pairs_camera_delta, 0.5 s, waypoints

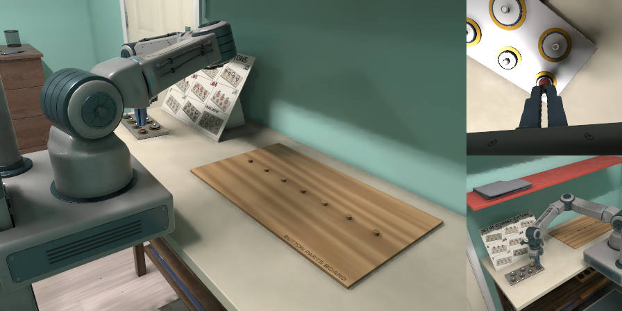R -310 -115 1245, -1 90 43, 95 14 -27, 7. Base. Camera 484, 2 -90 -43

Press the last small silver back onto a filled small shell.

position x=+1 y=+4 z=+2 rotation rx=+0.1 ry=+0.0 rz=+0.1 grip=-7 | base forward=+0 left=+0 turn_left=+0.0
